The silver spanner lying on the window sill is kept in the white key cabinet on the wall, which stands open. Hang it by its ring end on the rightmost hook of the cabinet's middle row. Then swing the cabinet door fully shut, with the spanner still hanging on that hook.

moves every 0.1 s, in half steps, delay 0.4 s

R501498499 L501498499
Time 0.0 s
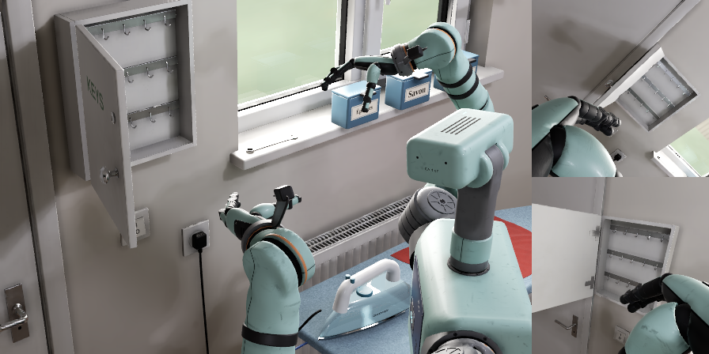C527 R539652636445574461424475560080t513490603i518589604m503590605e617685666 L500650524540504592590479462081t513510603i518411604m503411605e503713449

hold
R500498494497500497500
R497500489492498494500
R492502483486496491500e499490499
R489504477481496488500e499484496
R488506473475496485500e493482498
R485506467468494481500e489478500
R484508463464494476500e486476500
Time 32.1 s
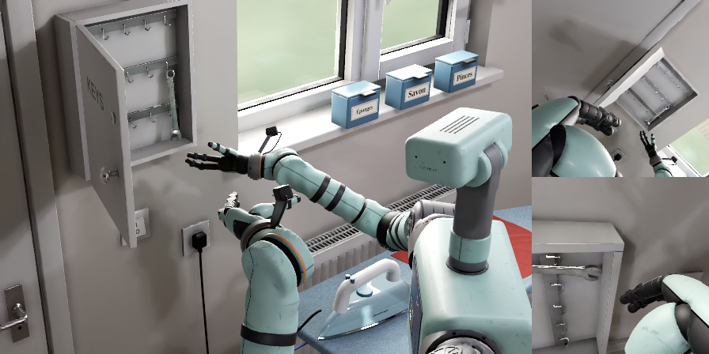C527 R463706685417453471446560559080t513490603i518588605m503589605e575747668 L500650524540505592590479462081t513510603i518411604m503411605e503713449

R456504442553496480500t500511502i500493502m500498501
R459506445553496480500t500503500i500497500m500495500e464462515
R463510447550496480500t500506501i500496501m500496501
R468514448550496480500t500498499i500503499m500499500
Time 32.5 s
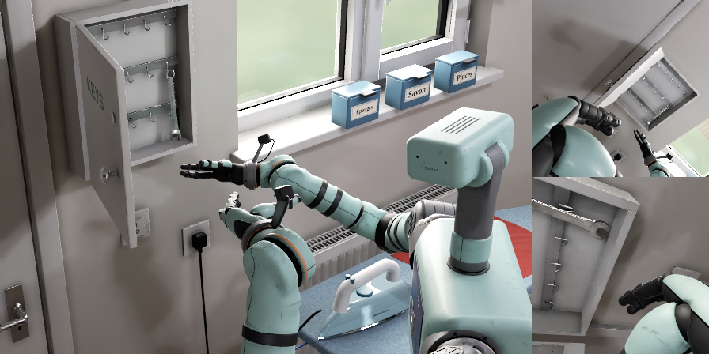C527 R459709671414471458449548572080t513493604i518585605m503586605e573747667 L500650524540505592590479462081t513510603i518411604m503411605e503713449

R468518448552494479500t500502499i500500498m500495500
R468522448552496479500t500501499i500498498m500496500
R468528448552496479500t500503500m500496500
R469534447550494477500t500504500i500499499m500495500
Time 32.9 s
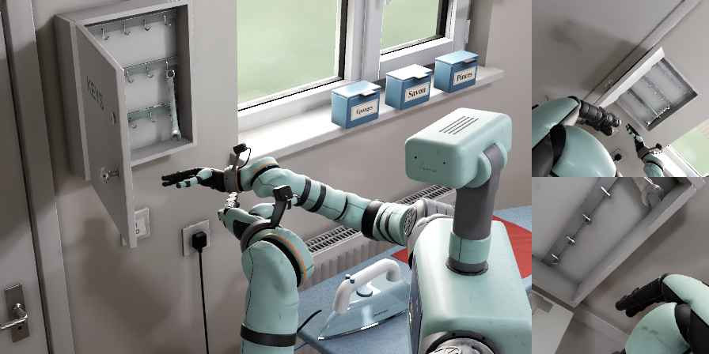C527 R449713659413503450452524585067t513500605i518578607m503582605e565740669 L500650524540505592590479462081t513510603i518411604m503411605e503713449

R472536444552494476500t500506500i500496500m500495500
R473538443552494476500i500495500m500495500
R475540441550494477500t500505500m500495500
R479540440549494479500t500504500i500496500m500495500e448492472
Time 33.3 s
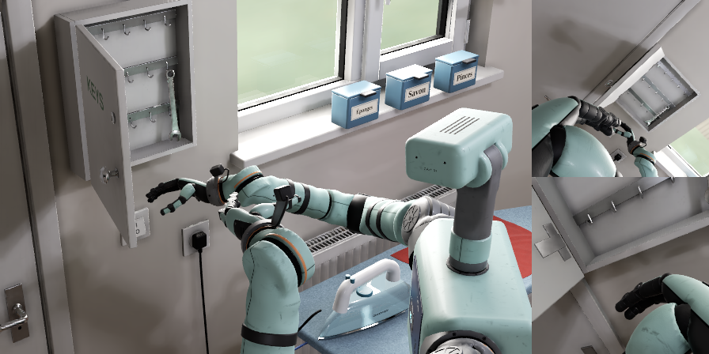C527 R441721647418536455451497587063t513502604i518576605m503578606e555736668 L500650524540505592590479462081t513510603i518411604m503411605e503713449

R481540439549494476500t500505500i500495500m500495500
R482538437550492477500t500504500m500495500
R483536436550492477500t500504500i500495500m500495500
R486530436550492477500t500504500i500495500m500495500
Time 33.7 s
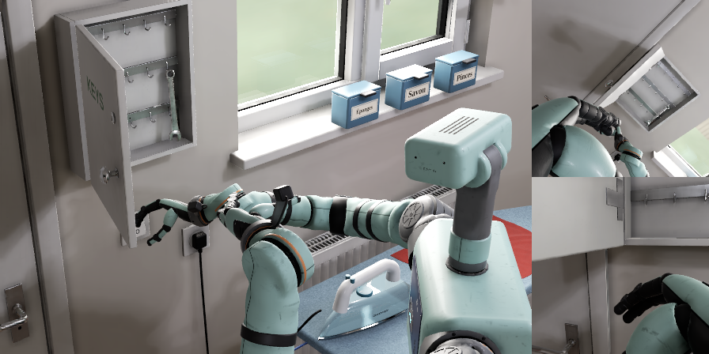C527 R435731635429564472445472579052t513508604i518572605m503572605e544734663 L500650524540505592590479462081t513510603i518411604m503411605e503713449

R486524436550490480500t500504500i500495500m500495500
R488520437551490482500t500504500i500495500m500495500e452490449
R489514439551492482500t500504500i500494500m500494500e452484446
R489504445550492483500t500504500i500495500m500495500
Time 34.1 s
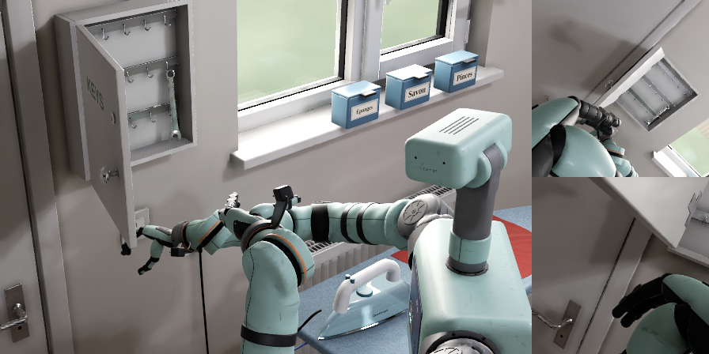C527 R431741622442582498434455561041t513512604i518566605m503566606e532733654 L500650524540505592590479462081t513510603i518411604m503411605e503713449

R489496450551494484500t500504500i500494500m500494500
R489486453551494484500t500504500
R486474456553496483500t500504500i500494500m500494500
R484462463553498486500t500504500e463462441
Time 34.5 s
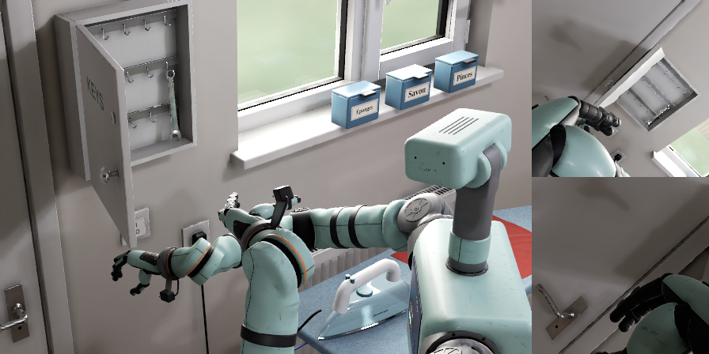C527 R428746608454583532423445533029t513517604i518559606m503559606e519730640 L500650524540504592590479462081t513510603i518411604m503411605e503713449

R484450471553500486500t500507500i500494500m500494500e466458441
R484434480550504486500t500505500i500495500e471452443
R483422485550508486500t500505500i500494500m500494500e475446441
R487414493546510487500t500505500i500494500m500494500e479446446
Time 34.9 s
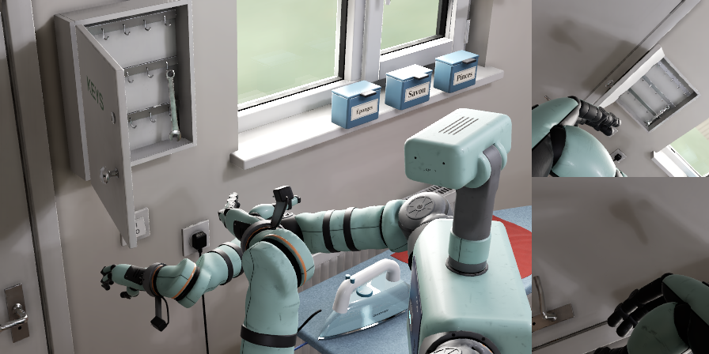C527 R424741600462569562416447508019t513521605i518553606m503553606e511725627 L500650524540504592590479462081t513510603i518411604m503411605e503713449

R492408500539512488500t500505500i500494500m500494500e483448450
R494404505534514490500t500505500i500494500m500495500e490446457
R498402507530516491500t500505500e491446453
R501414507526516492500t500505500m500498499e496454455
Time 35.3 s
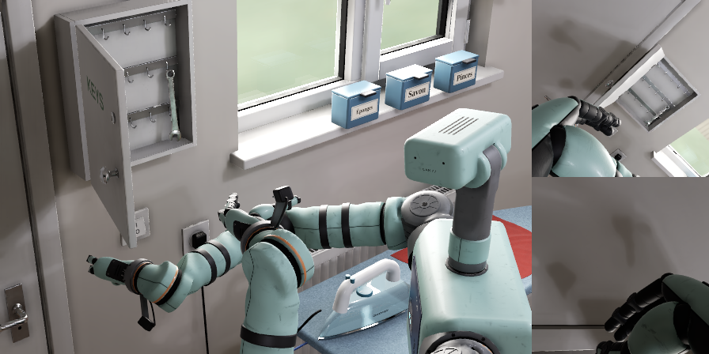C527 R421726597471546584411455495009t513527605i518548606m503548606e506717617 L500650524540504592590479462081t513510603i518411604m503411605e503713449

R504430507523516495500t500505500
R507450507514510498500t501508497i500496498m500497498
R505464506504502499500t500504498i500498499m500499499
R504478504m500499500
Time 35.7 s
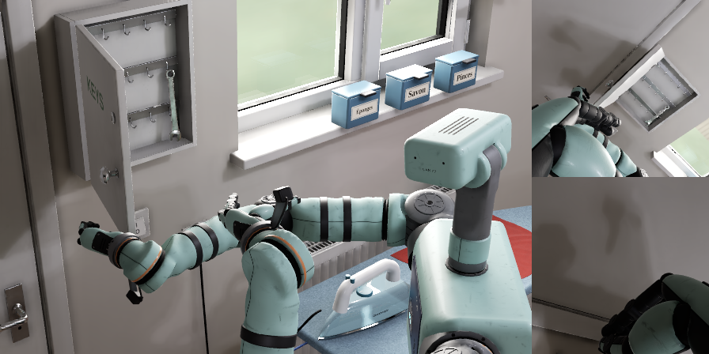C527 R419705598485525596407464495000t513532605i518541605m503542606e504705607 L500650523540504592590479462081t513510603i518411604m503411605e503713449

Rt501505498
Ri500499500
hold
Rt501505499
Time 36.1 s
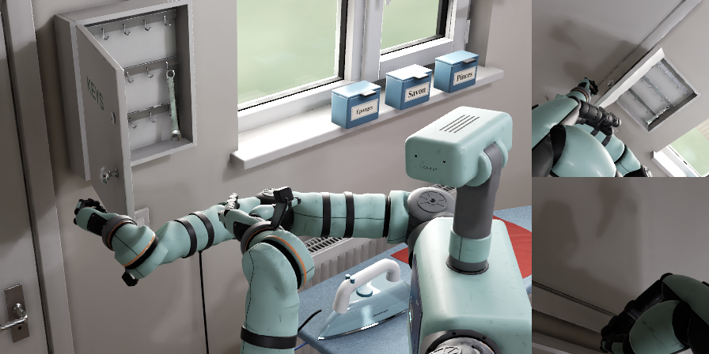C527 R420695599491517598406466497000t512533605i518540605m503541604e504699602 L500650523540504592590479462081t513510603i518411604m503411605e504713449

hold
R505498506i500498499
R507498507
R507498507
Rt501503499i499500500
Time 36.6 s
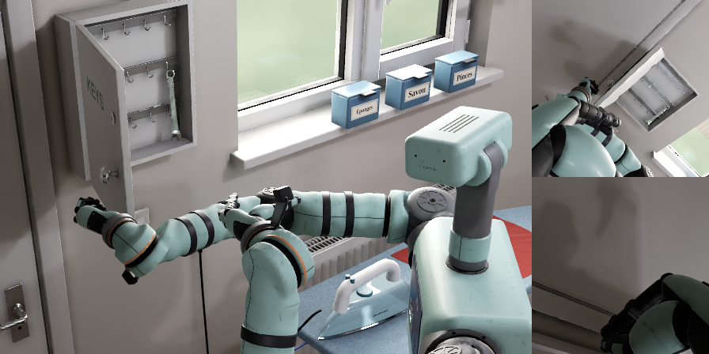C527 R420695599491517598406466497000t512534604i518541605m503541605e504698603 L500650523540504592590479462081t513510603i518411604m503411605e504713449

Ri500501500
hold
Ri500499500
R521498511
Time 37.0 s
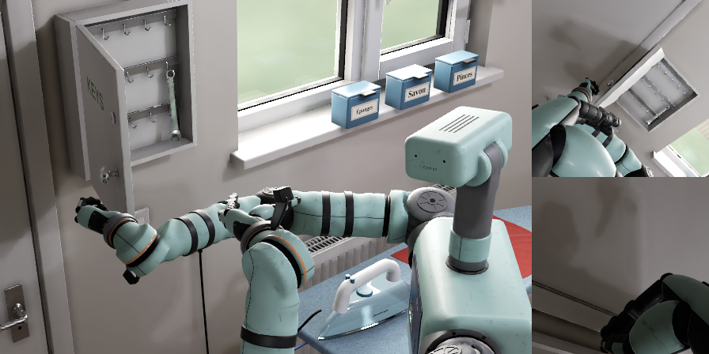C527 R420695599491517598406466497000t512533605i518540605m503541605e504699604 L500650523540504592590479462081t513510603i518411604m503411605e504713449

R549498523500498500500
R566498534500494500500e509522585
R571498540500492500500
R574498546500492500500t500504499
R576494552500490500500
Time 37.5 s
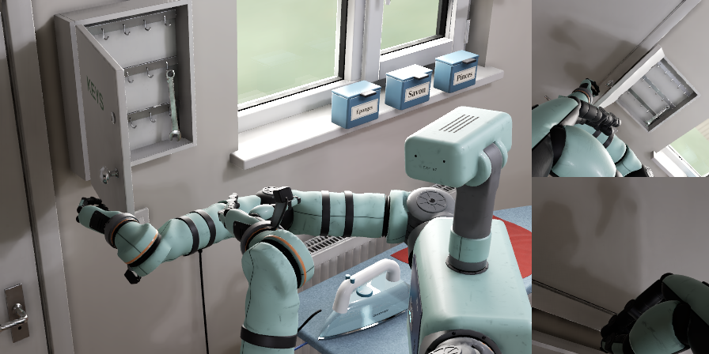C527 R422695600491517598406466497000t512533605i518541605m503541605e504699606 L500650523540504592590479462081t513510603i518411604m503411605e504713449

R578496559500490500500
R575496564500490500500e550510593
R567498571500490500500t501503499
R561498577500490500500
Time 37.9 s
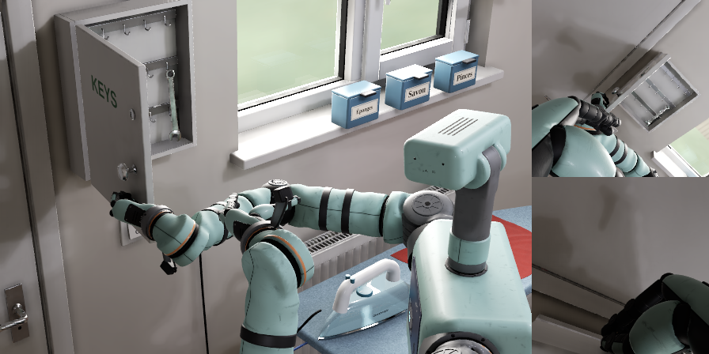C527 R436695608484517597406466490000t512534604i518542605m503541605e508706626 L500650524540504592590479462081t513510603i518411604m503411605e503713449

R556498582500488500500
R550496588500488500500e596462590
R543496592500488500500e607454581
R534496592499486499500e614452566
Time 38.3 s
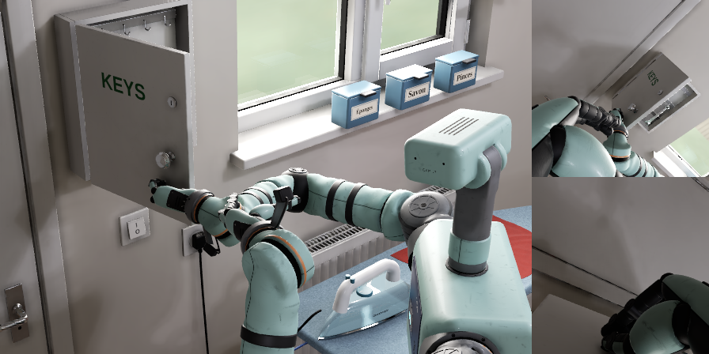C527 R451695621474517595408466481000t512534604i518542605m503541605e519708648 L500650524540504592590479462081t513510603i518411604m503411605e503713449

R526494591499486499500
R517502591500486500500
R506494591500486500500
R499496592500486500500t502511496i499492497m500497498
